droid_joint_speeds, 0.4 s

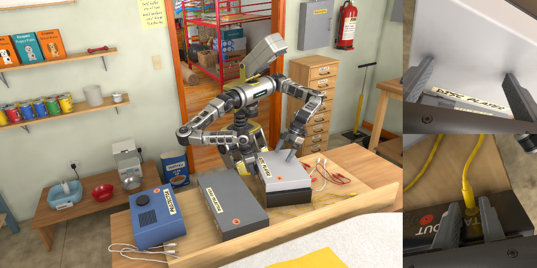R joints -4 75 -8 133 -108 80 167, 310 -294 61, 11 15 -98, -83 56 -1, 24. L joints 83 -5 -83 69 -81 72 -40, 412 -186 152, -17 -46 -87, 94 -34 0, 88. Torso joints 394. Base. Camera 1090 -1134 897, -72 51 -47, 62 78 -10

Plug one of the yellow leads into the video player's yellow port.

[-1.18, -0.33, 1.17, -0.04, 0.12, -0.28, -0.54, 0.78, 0.00, 0.00, 0.00, 0.00, 0.00, 0.00, 0.00, 0.20, 0.000, 0.000, 0.000, 0.000]
